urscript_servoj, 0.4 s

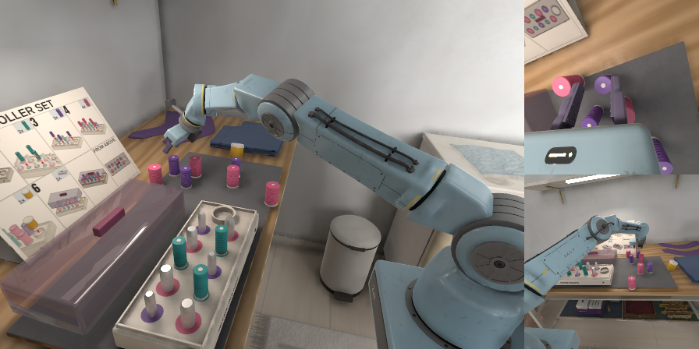R joints 24 71 -27 41 39 52 120, 770 -398 113, 57 -10 -82, -17 -99 0, 42. Torso joints 526. Base. Camera 364 413 523, 13 -86 -50, -98 -19 7
servoj([0.4221, 1.2419, -0.4691, 0.7084, 0.6768, 0.9085, 2.0932])
rq_move(107)
set_torso([0.526])
set_base([0.000, 0.000, 0.0000])

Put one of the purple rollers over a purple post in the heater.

servoj([0.4259, 1.2698, -0.4453, 0.7275, 0.7060, 0.8550, 2.0746])
rq_move(83)
